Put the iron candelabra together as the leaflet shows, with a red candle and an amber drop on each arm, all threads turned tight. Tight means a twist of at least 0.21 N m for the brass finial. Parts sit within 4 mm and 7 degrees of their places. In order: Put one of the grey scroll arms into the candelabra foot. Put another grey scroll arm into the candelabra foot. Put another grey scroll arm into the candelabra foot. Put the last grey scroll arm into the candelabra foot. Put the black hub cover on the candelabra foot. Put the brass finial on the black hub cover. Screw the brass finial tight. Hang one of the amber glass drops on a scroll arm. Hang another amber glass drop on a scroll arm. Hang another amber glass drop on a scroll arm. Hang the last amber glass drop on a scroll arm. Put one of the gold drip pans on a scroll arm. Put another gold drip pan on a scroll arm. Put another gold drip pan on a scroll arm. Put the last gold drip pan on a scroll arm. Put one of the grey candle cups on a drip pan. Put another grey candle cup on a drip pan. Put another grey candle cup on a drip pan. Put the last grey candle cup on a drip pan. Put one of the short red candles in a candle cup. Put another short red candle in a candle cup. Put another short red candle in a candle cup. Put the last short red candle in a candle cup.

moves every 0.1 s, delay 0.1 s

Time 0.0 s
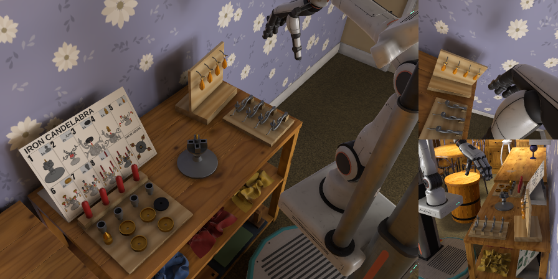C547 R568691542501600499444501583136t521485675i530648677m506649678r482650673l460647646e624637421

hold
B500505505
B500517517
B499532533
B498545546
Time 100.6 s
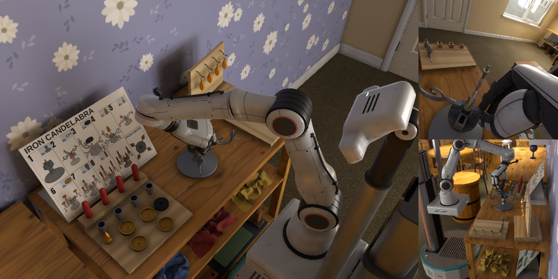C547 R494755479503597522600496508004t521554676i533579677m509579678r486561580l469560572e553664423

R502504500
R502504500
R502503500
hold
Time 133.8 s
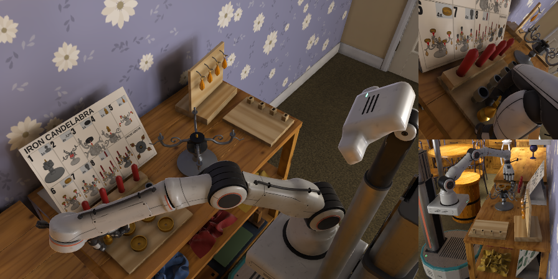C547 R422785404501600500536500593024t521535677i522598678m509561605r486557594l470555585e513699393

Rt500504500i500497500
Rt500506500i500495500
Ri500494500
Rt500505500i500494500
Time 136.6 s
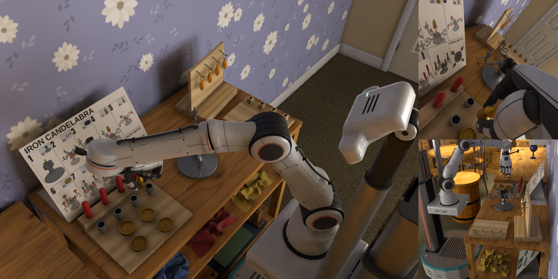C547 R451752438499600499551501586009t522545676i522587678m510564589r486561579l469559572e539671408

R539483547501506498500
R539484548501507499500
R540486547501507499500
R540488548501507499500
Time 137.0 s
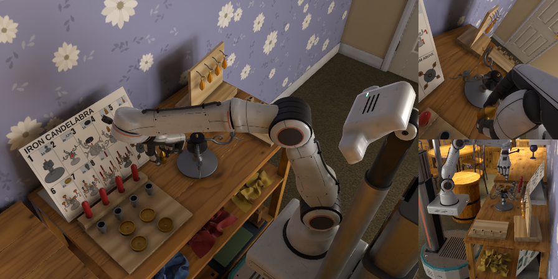C547 R467744458500600498559501581009t522545676i522587678m510564589r486561579l469559572e552664414

R540490549501507499500
R540493549501507499500
R538498545501506499500
R534504541501506499500
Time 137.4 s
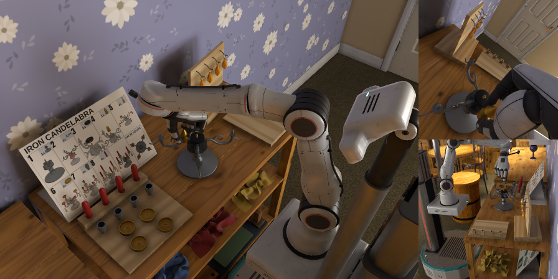C547 R484741479500600498567502575009t522545676i522587678m510564589r486561579l469559572e562660418

R524509528
R513512515501502499500
R506507506
R502502502
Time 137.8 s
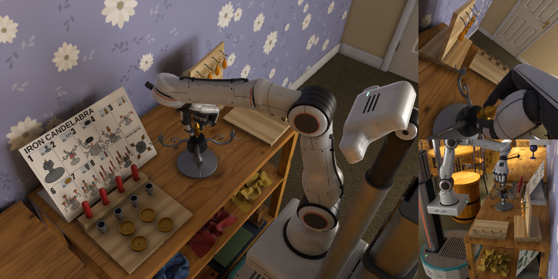C547 R493745489500600498570502571009t522545676i522587678m510564589r486561579l469559572e565660420

hold
hold
R501499500501500499500
R501501501
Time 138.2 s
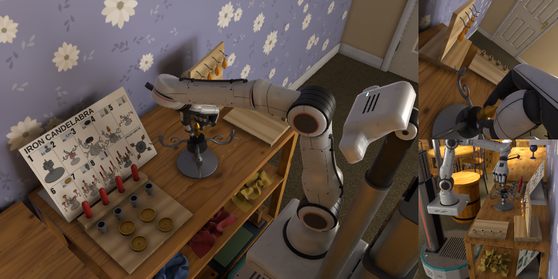C547 R493745489500600499570501571009t522545676i522587678m510564589r486561579l469559572e565660420

R501503501501500498500
R501503500
R501503500
R501502500
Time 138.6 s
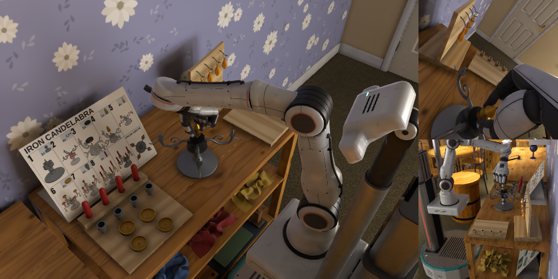C547 R493747490503600500570498571009t522545676i522587678m510564589r486561579l469559572e564660420

R501502500
R501503500
R501504500
hold
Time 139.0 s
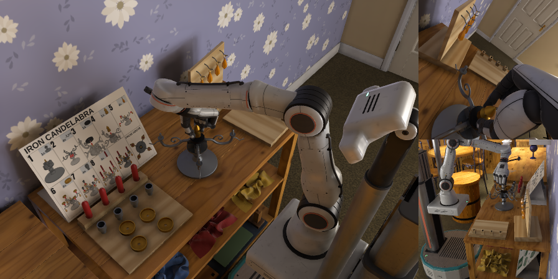C547 R493749490503600500570498571009t522545676i522587678m510564589r486561579l469559572e563660421

hold
hold
R501500500t501510498i501491498
Rt500503499i500497499
Rt500499500i500501500
Rt500499500i500501500
Ri500501500
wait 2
Ri500494500m499498517r500496515l501496513
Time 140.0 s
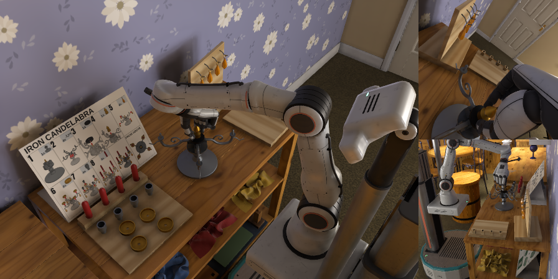C547 R493749490503600500570498571012t521543677i522589678m510564589r486561579l469559572e563660421

hold
Rt500502499i500498499
Rt500506499i501496498m500501501r500500501l501501501
Rt500510498i501493497m500500495r500500496l501501496
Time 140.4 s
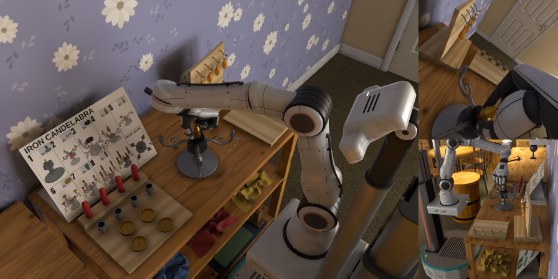C547 R493749490503600500570498571011t521542677i522587679m509561605r486557594l470555584e563660421

Rt500509498
Rm500500495r500500496l501501496
Rm500500496r500500496l501501496
Rm500500496r500501496
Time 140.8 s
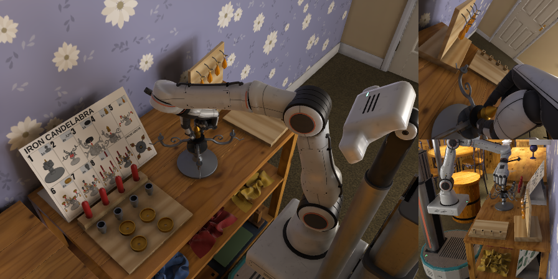C547 R493749490503600500570498571009t521544676i522587678m509562600r486557589l470556580e563660421

Rt500507498m500500496r500501496l500501497
Rm500500496r500501496l500501497
Rm500500496r500501496l500501497
Rm500500496r500501496l500501497
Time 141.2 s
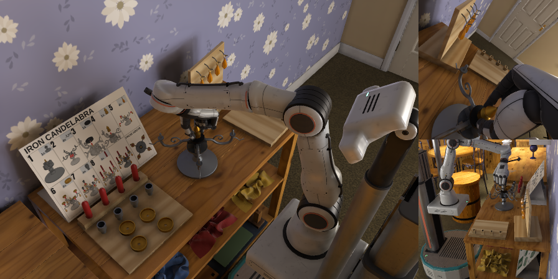C547 R493749490503600500570498571009t521544676i522587678m509562595r486558584l470558576e563660421

hold
Rm500501497r499502498l500501498
hold
hold
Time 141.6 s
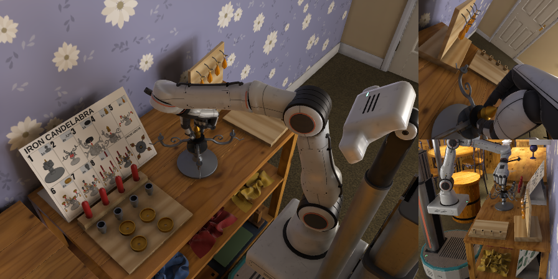C547 R493749490503600500570498571009t521544676i522587678m509563591r486559580l469559573e563660421

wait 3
Rt501503499i501497499m500500502r500500502l500500501
Rt500496500i500504500m500500503r500499503l500499502
Rt498496500i502504500m500499504r500499503l501499503
Rt492498500i508502500m500500504r500499503l501499503
Rt485503500i514497500m500500503r500500503
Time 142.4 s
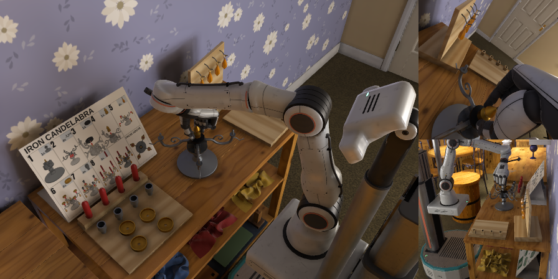C547 R493749490503600500570498571013t521542676i522590678m509563592r486559582l469559574e563660421

Rt483508500i515493500m500500503l501500502
Rt489509500i510492500r500500502
Rt497509499i502492499m500500502
Rt505509499i497491498r500499502l500500501
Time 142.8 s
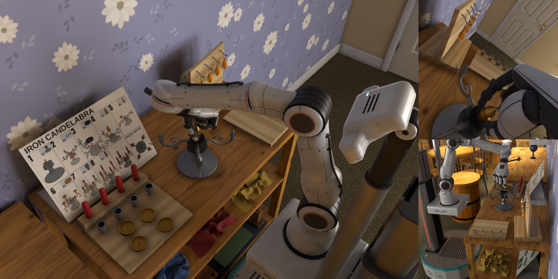C547 R493749490503600500570498571005t503547676i540585678m509563596r486559586l470558577e563660421

Rt508509499i495491498
Rt508505500i496494499m500500501
Rt508504500i496495499l501500501
Rt509504500i495496498
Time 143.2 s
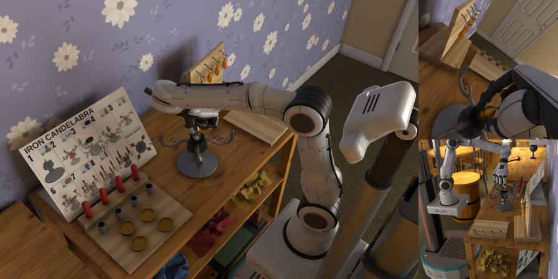C547 R493749490503600500570498571000t505552676i538580678m509563598r486558587l469558578e563660421

Rt510503499i494496497r500500501
Rt512504498i493496497m500500501
Rt513504498i493496497
Rt513506498i493495498
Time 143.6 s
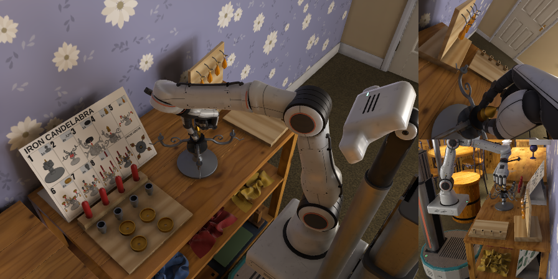C547 R493749490503600500570498571004t509548676i532584678m509563598r486558588l470558579e563660421

Rt512507498i494493498
Ri495493498
Rt504499500i497501500
Rt501496500i499504500
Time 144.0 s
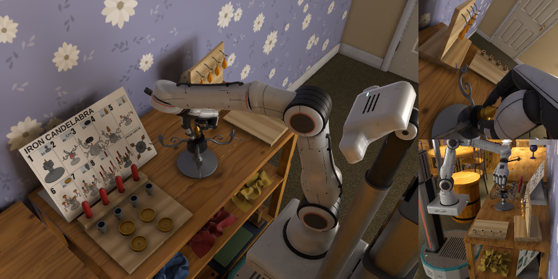C547 R493749490503600500570498571009t520544676i523587678m509563599r486558588l470558579e563660421

Rt500496500i500505500
Rt495498500i505503500
Rt488502500i512499500
Rt484507500i516493500
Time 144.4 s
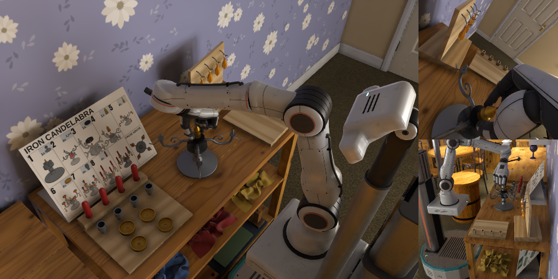C547 R493749490503600500570498571016t520540677i524592678m509563599r486558588l470558579e563660421

Rt485509500i513491500
Rt494509499i505492499
Rt502509499i498492498
Rt508509499i495491498
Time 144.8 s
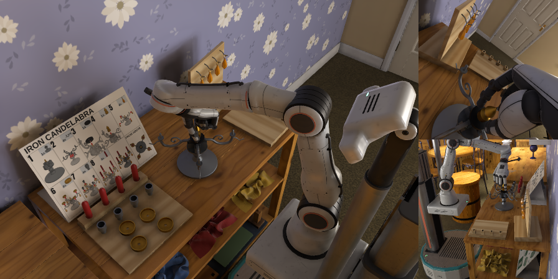C547 R493749490503600500570498571002t502549677i541583678m509563599r486558588l470558579e563660421

Rt508506500i495494499
Rt508505500
Rt509504499i496495498
Rt510504499i495496498
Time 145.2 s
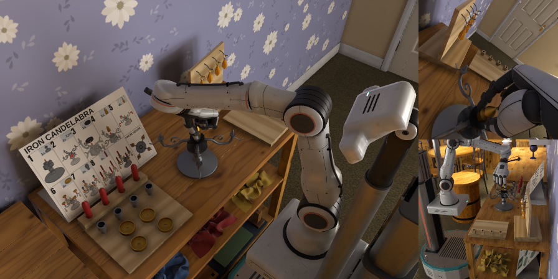C547 R493749490503600500570498571000t505551676i537580678m509563599r486558588l470558579e563660421

Rt511504499i494496498
Rt512504498i493496497
Rt513505498i493495497
Rt512507498i493494498
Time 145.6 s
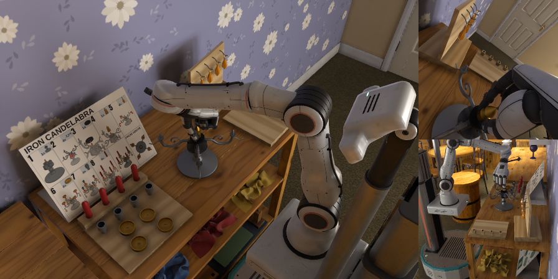C547 R493749490503600500570498571006t511547677i531585678m509563599r486558588l470558579e563660421

Rt510508498i495493498
Rt505500500i496501500
Rt503497500i499503500
Rt501496500i499505500
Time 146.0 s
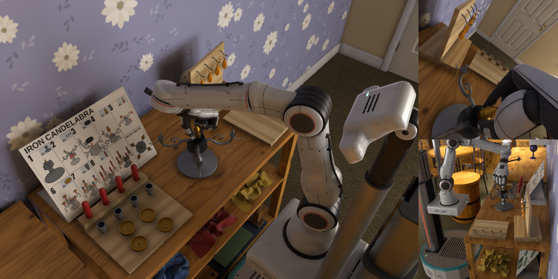C547 R493749490503600500570498571009t520544677i523587678m509563599r486558588l470558579e563660421

Rt498497500i503503500
Rt491500500i509500500
Rt484505500i514495500
Rt484508499i515492499
